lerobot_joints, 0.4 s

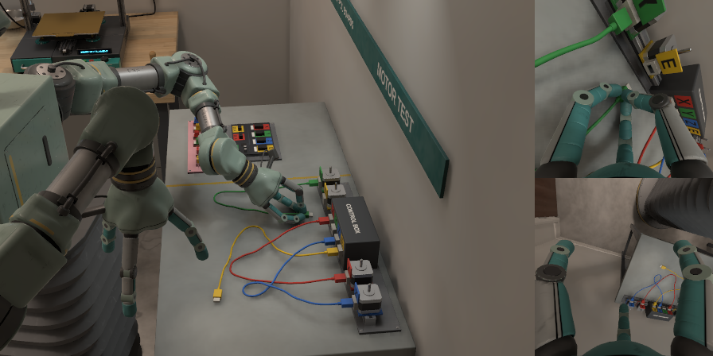R joints 113 51 -78 117 -116 139 109, 381 -244 296, 0 0 -100, 0 100 0, 142, tips 0 -82 147, 71 41 147, -71 41 147. L joints 71 57 -98 121 40 -84 -62, 559 298 16, 75 12 -65, 64 11 76, 6, tips 0 4 144, 14 -4 145, -13 -4 146. Torso joints 366. Base. Camera 650 -931 914, -11 83 -55, 99 13 -1
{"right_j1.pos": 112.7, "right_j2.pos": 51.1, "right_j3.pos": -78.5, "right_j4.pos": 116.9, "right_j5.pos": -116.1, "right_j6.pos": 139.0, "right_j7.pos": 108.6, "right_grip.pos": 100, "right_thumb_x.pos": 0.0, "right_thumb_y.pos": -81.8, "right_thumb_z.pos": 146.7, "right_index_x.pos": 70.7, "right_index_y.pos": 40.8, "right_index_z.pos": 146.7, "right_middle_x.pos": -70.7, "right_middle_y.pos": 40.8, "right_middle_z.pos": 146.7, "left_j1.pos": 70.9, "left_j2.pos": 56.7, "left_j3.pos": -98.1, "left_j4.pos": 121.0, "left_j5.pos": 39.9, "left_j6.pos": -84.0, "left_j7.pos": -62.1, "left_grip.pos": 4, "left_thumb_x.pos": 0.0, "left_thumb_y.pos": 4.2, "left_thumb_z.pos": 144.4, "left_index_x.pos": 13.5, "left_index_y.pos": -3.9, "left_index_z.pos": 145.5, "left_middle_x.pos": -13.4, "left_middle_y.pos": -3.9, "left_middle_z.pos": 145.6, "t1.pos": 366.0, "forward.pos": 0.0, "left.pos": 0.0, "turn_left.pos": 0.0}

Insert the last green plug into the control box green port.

{"right_j1.pos": 112.7, "right_j2.pos": 51.1, "right_j3.pos": -78.5, "right_j4.pos": 117.0, "right_j5.pos": -116.1, "right_j6.pos": 139.0, "right_j7.pos": 108.6, "right_grip.pos": 100, "right_thumb_x.pos": 0.0, "right_thumb_y.pos": -81.8, "right_thumb_z.pos": 146.7, "right_index_x.pos": 70.7, "right_index_y.pos": 40.8, "right_index_z.pos": 146.8, "right_middle_x.pos": -70.7, "right_middle_y.pos": 40.8, "right_middle_z.pos": 146.8, "left_j1.pos": 76.7, "left_j2.pos": 51.8, "left_j3.pos": -94.7, "left_j4.pos": 126.8, "left_j5.pos": 54.9, "left_j6.pos": -100.8, "left_j7.pos": -54.7, "left_grip.pos": 0, "left_thumb_x.pos": 0.0, "left_thumb_y.pos": 0.5, "left_thumb_z.pos": 142.2, "left_index_x.pos": -1.5, "left_index_y.pos": 0.0, "left_index_z.pos": 137.5, "left_middle_x.pos": 1.6, "left_middle_y.pos": 0.0, "left_middle_z.pos": 138.1, "t1.pos": 366.1, "forward.pos": 0.0, "left.pos": 0.0, "turn_left.pos": 0.0}
